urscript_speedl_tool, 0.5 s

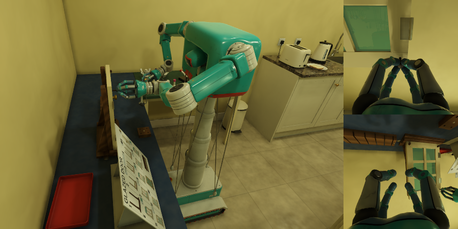R -141 597 1283, -73 44 -52, 11 -67 -73, 30, tips 0 -22 123, 22 0 123, 0 22 123, -22 0 123. L -216 444 860, -96 1 -28, 20 71 -67, 8, tips 0 10 123, 11 0 122, 0 -11 123, -11 0 123. Base. Camera 1585, 4 55 84, 100 -7 0

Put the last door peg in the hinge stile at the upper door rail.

speedl(in_tool([0.000, 0.000, 0.000, 0.00, 0.00, 0.00]), a=5) # right
rq_move(193) # right
set_thumb([0.000, 0.000, 0.000]) # right
set_index([0.000, 0.000, 0.000]) # right
set_middle([0.000, 0.000, 0.000]) # right
set_ring([0.000, 0.000, 0.000]) # right
speedl(in_tool([0.000, -0.001, -0.005, 0.00, 0.00, 0.00]), a=5) # left
rq_move(255) # left
set_thumb([0.000, 0.000, 0.000]) # left
set_index([0.000, 0.000, 0.000]) # left
set_middle([0.000, 0.000, 0.000]) # left
set_ring([0.000, 0.000, 0.000]) # left
set_base([0.000, 0.000, 0.000])
